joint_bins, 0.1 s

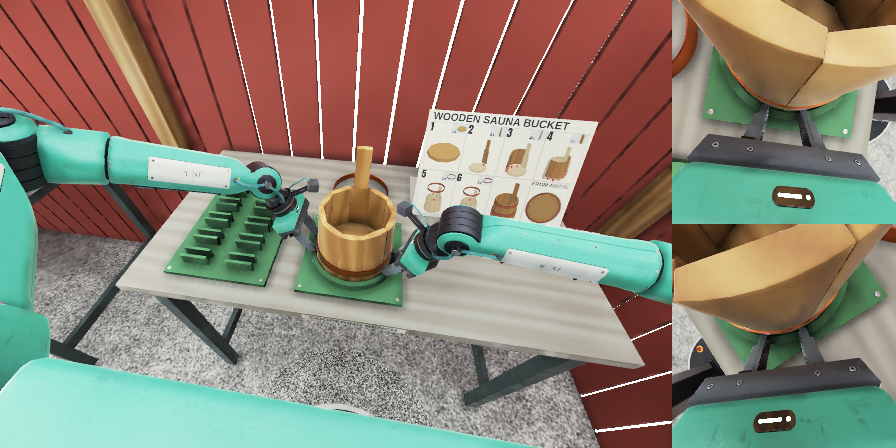R joints 75 44 -93 119 -112 55 13, 509 -70 849, 19 44 -88, 91 -42 -1, 44. L joints 98 44 -121 105 -68 41 -45, 553 135 852, -1 -49 -87, -100 1 0, 44. Torso joints 601. Base. Camera 130 12 1391, 66 10 -74, 15 -99 0

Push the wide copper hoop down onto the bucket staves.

129 128 128 128 129 129 128 101 128 128 128 128 128 128 128 102 128 128 128 128
